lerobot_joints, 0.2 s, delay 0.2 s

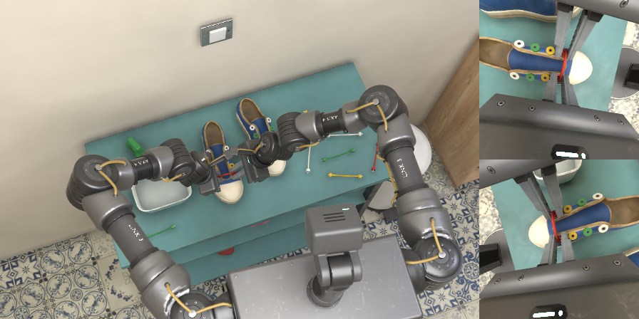R joints 89 7 -120 92 -30 -5 79, 506 57 873, 9 48 -87, 99 4 12, 10. L joints 90 29 -119 107 -38 -12 72, 504 112 875, 16 -37 -92, -99 -3 -16, 10. Torso joints 779. Base. Camera -175 261 2674, 37 -11 -92, -23 -97 3
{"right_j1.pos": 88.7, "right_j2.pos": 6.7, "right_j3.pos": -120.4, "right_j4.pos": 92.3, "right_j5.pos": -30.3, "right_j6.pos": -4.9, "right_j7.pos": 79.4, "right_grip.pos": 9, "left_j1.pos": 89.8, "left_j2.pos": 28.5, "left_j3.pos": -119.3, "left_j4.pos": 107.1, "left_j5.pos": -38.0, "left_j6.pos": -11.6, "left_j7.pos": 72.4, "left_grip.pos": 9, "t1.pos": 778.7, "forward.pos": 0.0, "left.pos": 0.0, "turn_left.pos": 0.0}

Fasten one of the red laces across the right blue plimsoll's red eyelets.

{"right_j1.pos": 89.0, "right_j2.pos": 7.1, "right_j3.pos": -120.2, "right_j4.pos": 93.5, "right_j5.pos": -30.6, "right_j6.pos": -5.6, "right_j7.pos": 79.6, "right_grip.pos": 23, "left_j1.pos": 90.1, "left_j2.pos": 28.7, "left_j3.pos": -119.1, "left_j4.pos": 108.6, "left_j5.pos": -38.5, "left_j6.pos": -12.5, "left_j7.pos": 73.3, "left_grip.pos": 23, "t1.pos": 777.1, "forward.pos": 0.1, "left.pos": 0.0, "turn_left.pos": 0.0}
